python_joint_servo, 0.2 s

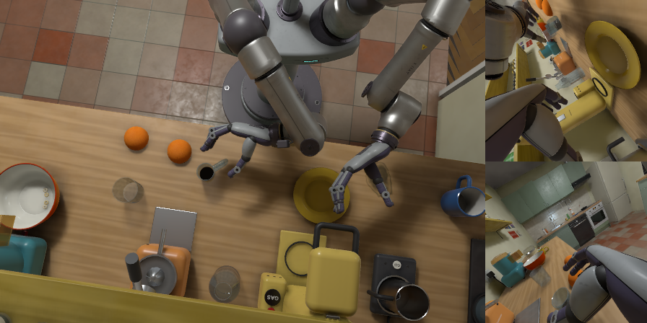R joints -29 49 78 103 -108 22, 532 -206 112, 66 -64 -39, -69 -72 0, 81, tips 17 3 137, 27 100 138, 5 101 138, -16 101 134. L joints -12 23 121 -22 -42 -91, 644 151 164, 98 14 -11, -14 99 0, 106, tips 17 12 136, 28 -115 137, 5 -116 138, -18 -116 134. Camera 709 -143 1099, -17 0 -99, -3 100 0
right.servo_j([-0.501, 0.861, 1.361, 1.791, -1.893, 0.388])
right.gripper.move(0.081)
right.move_thumb(0.017, 0.003, 0.137)
right.move_index(0.027, 0.100, 0.138)
right.move_middle(0.005, 0.101, 0.138)
right.move_ring(-0.016, 0.101, 0.134)
left.servo_j([-0.201, 0.400, 2.119, -0.378, -0.724, -1.592])
left.gripper.move(0.106)
left.move_thumb(0.017, 0.012, 0.136)
left.move_index(0.028, -0.115, 0.137)
left.move_middle(0.005, -0.116, 0.138)
left.move_ring(-0.018, -0.116, 0.134)

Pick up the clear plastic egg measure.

right.servo_j([-0.482, 0.879, 1.379, 1.790, -1.870, 0.422])
right.move_index(0.027, 0.099, 0.138)
right.move_middle(0.005, 0.100, 0.138)
right.move_ring(-0.016, 0.100, 0.134)
left.move_middle(0.006, -0.116, 0.138)
